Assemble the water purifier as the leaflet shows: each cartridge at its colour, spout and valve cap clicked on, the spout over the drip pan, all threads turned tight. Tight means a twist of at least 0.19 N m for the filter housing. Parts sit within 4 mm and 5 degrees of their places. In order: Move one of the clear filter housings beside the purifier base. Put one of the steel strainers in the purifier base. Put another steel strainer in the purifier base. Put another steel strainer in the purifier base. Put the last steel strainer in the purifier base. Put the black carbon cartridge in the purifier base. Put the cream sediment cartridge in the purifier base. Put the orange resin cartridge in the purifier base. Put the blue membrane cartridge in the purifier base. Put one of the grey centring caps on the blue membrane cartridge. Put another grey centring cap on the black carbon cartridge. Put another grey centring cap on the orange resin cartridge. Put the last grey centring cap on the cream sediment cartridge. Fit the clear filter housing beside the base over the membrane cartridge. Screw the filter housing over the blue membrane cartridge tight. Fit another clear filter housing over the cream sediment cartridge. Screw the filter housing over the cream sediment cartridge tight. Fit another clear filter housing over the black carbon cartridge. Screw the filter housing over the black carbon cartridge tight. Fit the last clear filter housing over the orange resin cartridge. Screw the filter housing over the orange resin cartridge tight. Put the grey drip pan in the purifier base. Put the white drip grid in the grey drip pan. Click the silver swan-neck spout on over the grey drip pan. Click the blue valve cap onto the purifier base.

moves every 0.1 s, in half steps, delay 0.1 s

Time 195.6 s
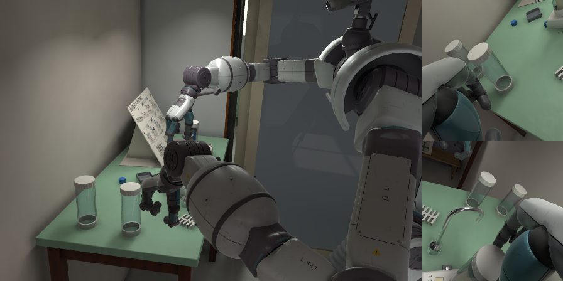C521 R482618551501600499449500414039t521517653i521599655m509554590e580563646 L478634446500600500574500433018t524469633i525414636m509446593e563600337

R497502497500414497500m500501503
R497498497501406498500e422504461
R500502497500398497500
R500500497500394497500
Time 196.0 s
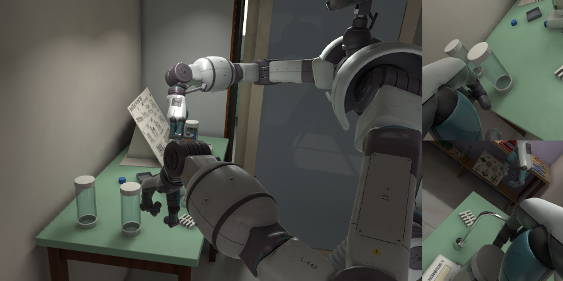C521 R482618551501600500511500401039t521517653i521599655m509555593e566565639 L478635446500600499574500433018t524469633i525414636m509446593e563600337

R500500497500390497500e401504434
R500500497503390497500
R500496497504410498500
R500500497504450498500
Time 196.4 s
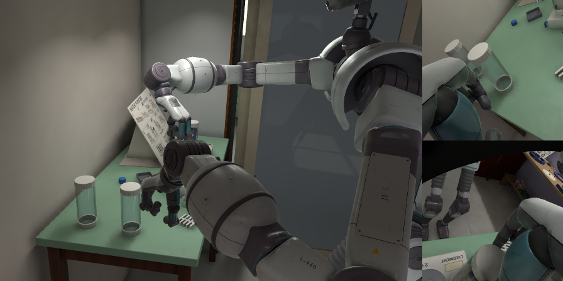C521 R482618551501600500575499433039t522517653i521599655m509555593e549566627 L478635445500600499574500433018t524469633i525414636m509446593e563600337

R500498500
hold
hold
hold
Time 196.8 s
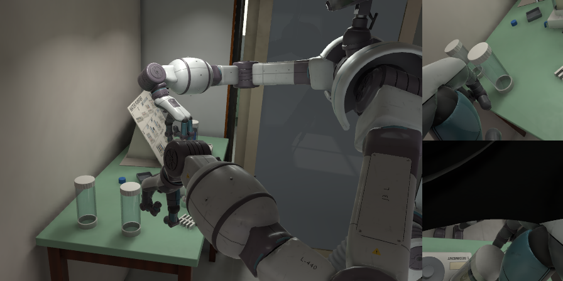C521 R482618551501600501579500439039t522517653i521599655m509555593e547566625 L478634446500600500574500433018t524469633i525414636m509446593e563600337

R498500499501504498500t500501500i500499500
R498500499498508499500t500505500i500495500
R500500500498514499500e509496511
R502502501500526500500i501495500
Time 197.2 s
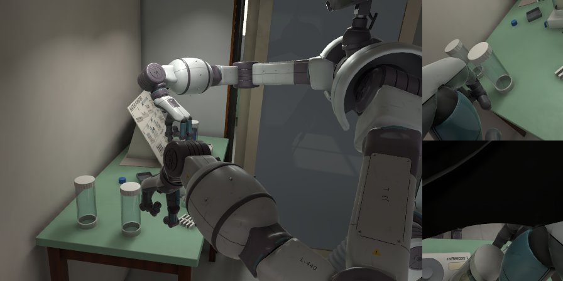C521 R482618550502600501576499435035t521520653i521596655m509555593e547565626 L478635445500600500574500433018t524469633i525414636m509446593e563600337

R500500503502556501500t501504500i501495500
R500500503500586500500t502516498i502484498m500500497e571500552
R500502506499602502500t503527495i503474495m500499496
R500500506497604503500t504530493i504472493
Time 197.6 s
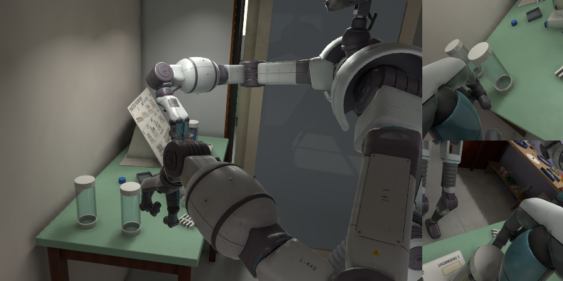C521 R481618551503600501533501405033t521521653i522594655m509554590e559565635 L478634445500600500574500433018t524469633i525414636m509446593e563600337

R503500505497602503500t504531493i504470493m500500496e595488559
R502500504497600503500t504531493m500500496
R503500503497592503500m500500496
R504500501497582503500m500500496
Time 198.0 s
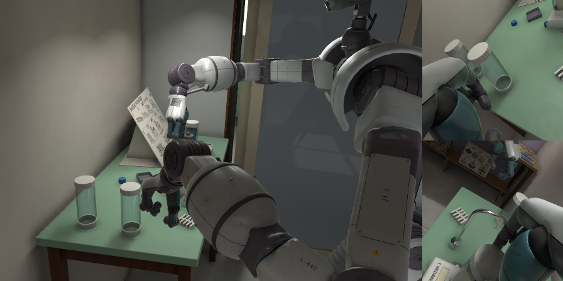C521 R481618551502600500464501407032t520522653i521594655m509554586e575562645 L478635446500600500574500433018t524469633i525414636m509446593e563600337

R504500501499576502500e548478524
R504500501499574502500t505531493m500500496
R503500500499572502500e529506509
R504500498500572503500m500501497
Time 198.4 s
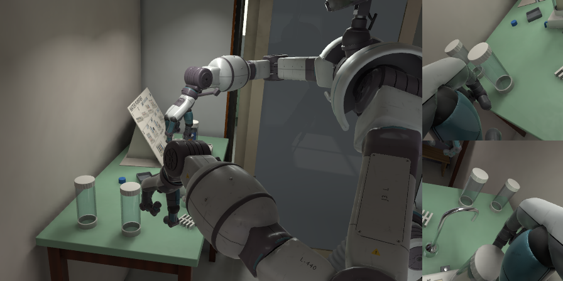C521 R481618552502600498422500438032t520522653i521594655m509554581e583560648 L478635446500600500574500433018t524469633i525414636m509446593e563600337

R504500498500574503500
R504500498500578503500
R503500497502582501500
R503500497502590501500e447528472
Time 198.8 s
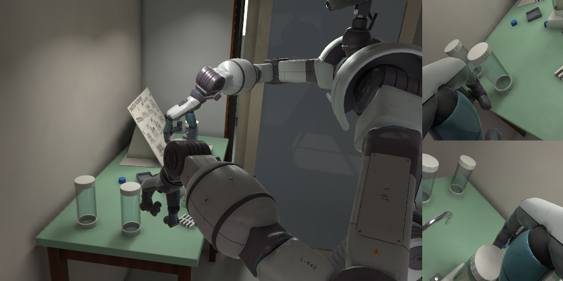C521 R482619552500600497401500488032t520522653i521594655m509555580e581565647 L478635446500600500574500433018t524469633i525414636m509446593e563600337

R503500497502598501500
R502500494503604500500e406536447
R501500496503586500500
R500500494504548501500
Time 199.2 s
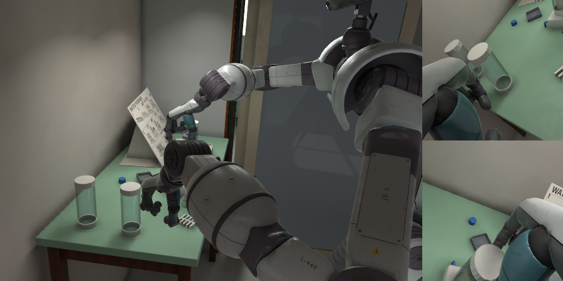C521 R482619552498600497415500552032t519522653i521594655m509555580e567571638 L478635446500600499574500433018t524469633i525414636m509446593e563600337

Rt507531493m500501499
hold
hold
R500500500500500500500
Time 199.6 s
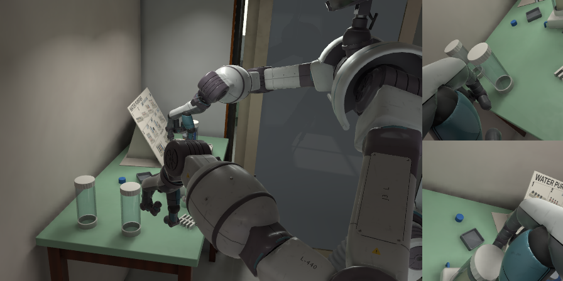C521 R483619552498600499418499558033t521522653i521594655m509556579e564572636 L478634446500600500574500433018t524469633i525414636m509446593e563600337

hold
hold
hold
R498500496500504500500t503520496i502480496
R498500496503506500500t501505500i501495500
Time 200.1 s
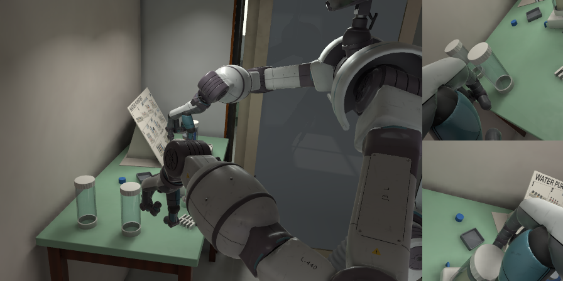C521 R483619552498600498419500558033t522522653i521594655m509556579e564572636 L478635446500600500574500433018t524469633i525414636m509446593e563600337

R498500496503502500500t500499500i500501500
R497500497500488500500
R497500497500452500500t501499500
R499500502500416500500i501500500e577468549
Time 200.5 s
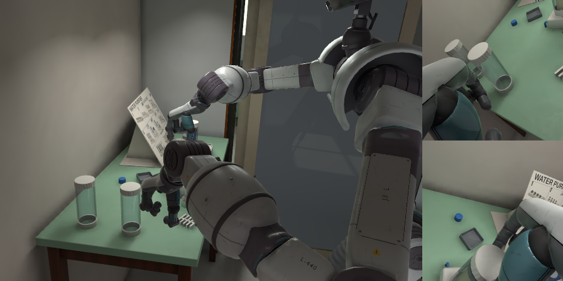C521 R482619551499600499416500554036t521520653i521596655m509556579e566571638 L478635445500600500574500433018t524469633i525414636m509446593e563600337

R499500504500402500500t500497500i500503500
R499498504497402500500t499496500i500504500e579460546
R499498502496408502500
R496498502496414502500t500499500i500500499m500499506
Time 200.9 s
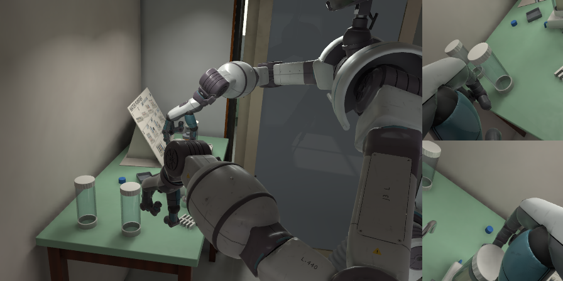C521 R482619552500600500401500490041t521517653i521600655m509556579e581564647 L478634446500600500574500433018t524469633i525414636m509446593e563600337

R497500500496418502500i500499500m500500507e524456515
R497500500496424499500t500501500m500500507e502436510
R497496503496428499500t500501500i500499500m500500507
R497498500496430499500m500499506
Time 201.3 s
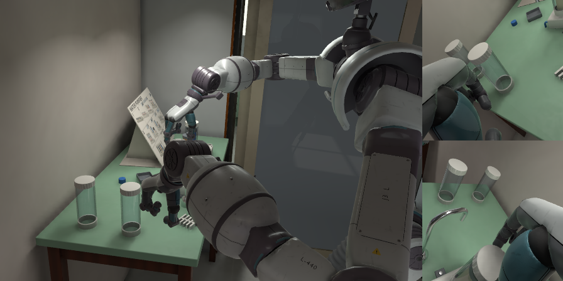C521 R482619551500600500422500438040t522517653i521599655m509556586e582555648 L478634446500600500574500433018t524469633i525414636m509446593e563600337

R497500500497428500500m500499505e474502490
R497500500498426499500m500499503
R497500500500424497500
R497500497500414497500
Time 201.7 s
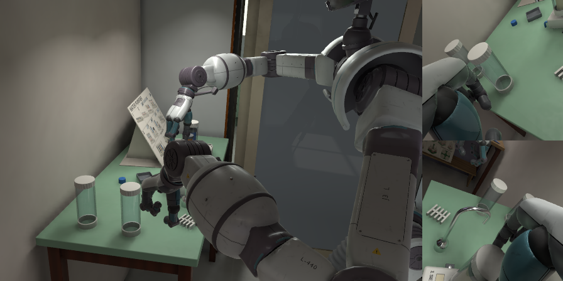C521 R482619551501600499462499407039t521517653i521598654m509554592e575557645 L478635446500600500574500433018t524469633i525414636m509446593e563600337

R498500496500402497500e416516456
R500500494500394497500
R498500496501392498500e401506437
R500500497501390498500
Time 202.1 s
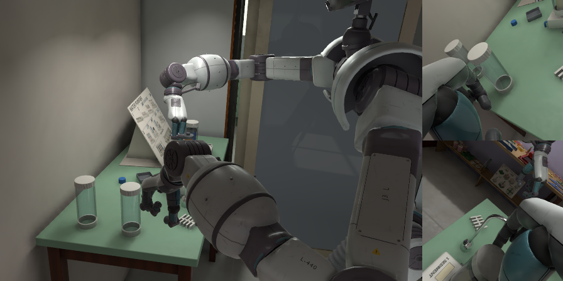C521 R482619551501600499530499405039t521517653i521598654m509554592e558560635 L478635446500600499574500433018t524469633i525414636m509446593e563600337

R500498497503394497500e408496432
R501500496504428495500
hold
hold
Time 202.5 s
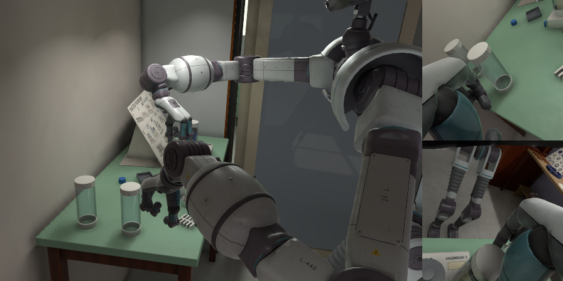C521 R481619550502600500579499438039t521517653i521598654m509554592e546560626 L478635445500600500574500433018t524469633i525414636m509446593e563601337

hold
hold
hold
R500498500500502500500t500503500i500497500
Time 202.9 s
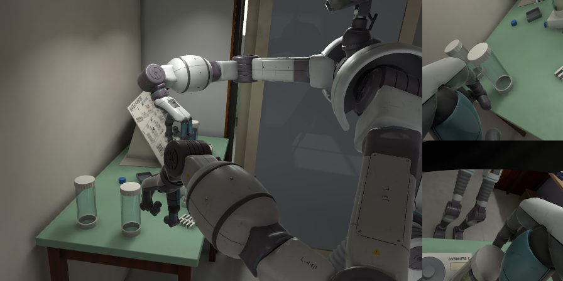C521 R482619551502600501579499439039t521517653i521598654m509554592e546559626 L478634446500600500574500433018t524469633i525414636m509446593e563600337

R500498500499506502500t500506500i500495500
R502500501499514502500t500505500
R502500501500526500500t500499500i500501500
R499500502500556500500t501509499i501490499m500500499e543500533
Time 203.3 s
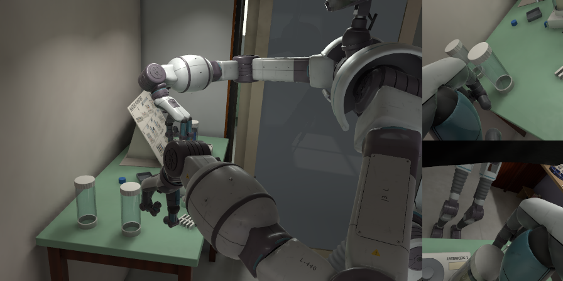C521 R482618551502600501574499433035t521520653i521596654m509554592e548560628 L478635445500600500574500433018t524469633i525414636m509446593e563600337

R499502502500586500500t503521497i503479497m500500496
R502500504499602502500t503530494i504471494e589494562
R503502505499604502500m500500496
R503500505497602503500t503531493i504471493m500500496
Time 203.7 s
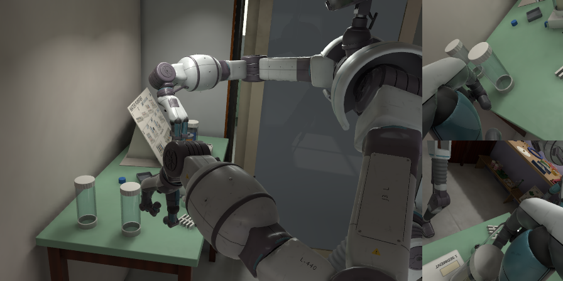C521 R481619551502600501524501403032t520521653i521594654m509554589e563559638 L478635445500600500574500433018t524469633i525414636m509446593e563600337

R505500504497598503500t504531493m500500496e587482550
R503500503497588503500m500500496
R504500501497578503500
R504500501499574502500t505530493m500500496
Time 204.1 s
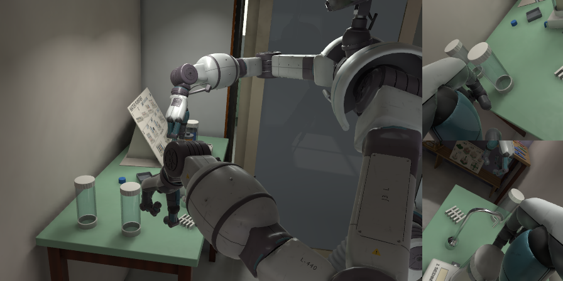C521 R481619551502600500459500409032t519522653i521594654m509554584e577555646 L478635446500600500574500433018t524469633i525414636m509446593e563600337

R504500501499572502500
R504500498499570502500
R504500498500570503500m500501498
R504500498500572503500
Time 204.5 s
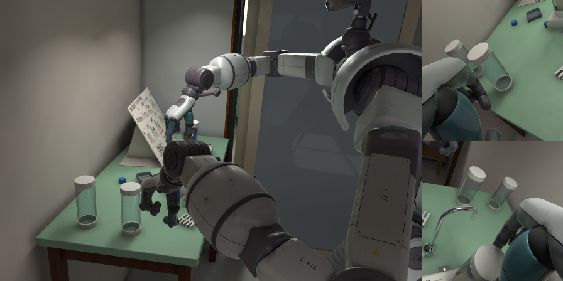C521 R481619552501600498420500440032t520522653i521594654m509554581e582555649 L478635446500600500574500433018t524469633i525414636m509446593e563600337

R504500498502574501500
R503500497500576500500
R504500495502582501500
R504500495502590501500e437526469
